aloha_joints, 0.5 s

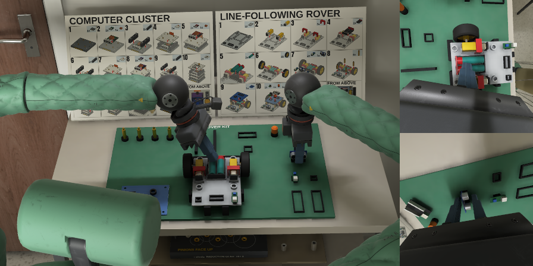R joints 107 52 -104 105 -81 87 -50, 766 -278 30, 0 0 -100, -98 -20 0, 26. L joints 104 33 -96 112 -70 60 -19, 674 -69 74, -3 -47 -88, -100 7 0, 0. Torso joints 468. Camera -556 -355 1190, 75 19 -64, 21 -98 -4
[1.818, 0.584, -1.677, 1.954, -1.225, 1.053, -0.330, 0.00, 1.870, 0.906, -1.815, 1.838, -1.405, 1.512, -0.872, 0.23, 0.468]

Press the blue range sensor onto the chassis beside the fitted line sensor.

[1.814, 0.583, -1.680, 1.955, -1.229, 1.048, -0.328, 0.00, 1.882, 0.906, -1.805, 1.833, -1.392, 1.531, -0.875, 0.00, 0.468]
